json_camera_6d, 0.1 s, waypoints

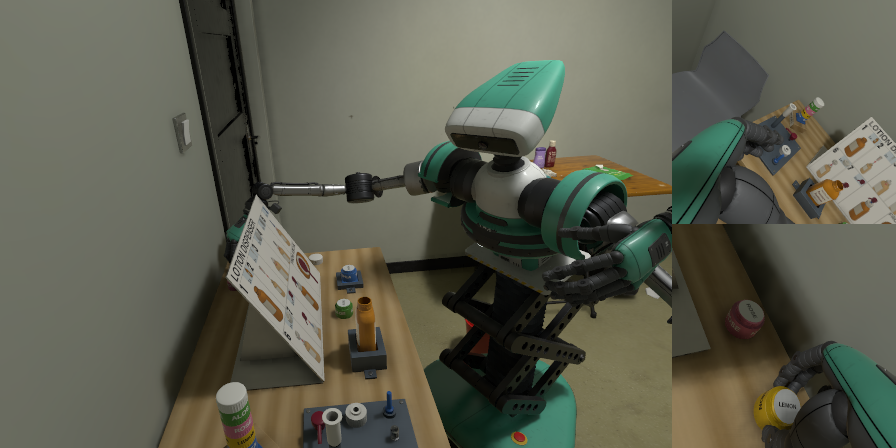R -283 111 1262, 7 91 42, -76 32 -56, 36, tips 15 22 124, 24 72 125, 6 74 125, -10 40 62, -21 40 56. L 342 47 620, -71 12 69, 53 -56 64, 96, tips 15 12 123, 21 -106 124, 4 -106 125, -13 -107 122, -28 -104 102. Base. Camera 623, -6 -91 -41
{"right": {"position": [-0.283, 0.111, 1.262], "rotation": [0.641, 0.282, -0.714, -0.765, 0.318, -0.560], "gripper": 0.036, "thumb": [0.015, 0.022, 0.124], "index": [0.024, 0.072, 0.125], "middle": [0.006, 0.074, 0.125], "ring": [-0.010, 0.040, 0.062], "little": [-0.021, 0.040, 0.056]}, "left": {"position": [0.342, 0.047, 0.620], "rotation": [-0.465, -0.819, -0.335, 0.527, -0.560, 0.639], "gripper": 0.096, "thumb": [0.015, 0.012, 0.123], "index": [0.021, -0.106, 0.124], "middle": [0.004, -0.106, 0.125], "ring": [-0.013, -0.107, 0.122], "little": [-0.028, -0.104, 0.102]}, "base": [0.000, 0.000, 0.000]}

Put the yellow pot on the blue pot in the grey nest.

{"right": {"position": [-0.284, 0.090, 1.253], "rotation": [0.643, 0.283, -0.712, -0.764, 0.313, -0.565], "gripper": 0.022, "thumb": [0.017, 0.047, 0.117], "index": [0.022, 0.060, 0.122], "middle": [0.006, 0.060, 0.121], "ring": [-0.010, 0.040, 0.060], "little": [-0.020, 0.040, 0.054]}, "left": {"position": [0.343, 0.047, 0.620], "rotation": [-0.465, -0.820, -0.335, 0.527, -0.560, 0.639], "gripper": 0.096, "thumb": [0.015, 0.012, 0.123], "index": [0.021, -0.106, 0.124], "middle": [0.004, -0.106, 0.125], "ring": [-0.013, -0.107, 0.122], "little": [-0.028, -0.104, 0.102]}, "base": [0.000, 0.000, 0.000]}
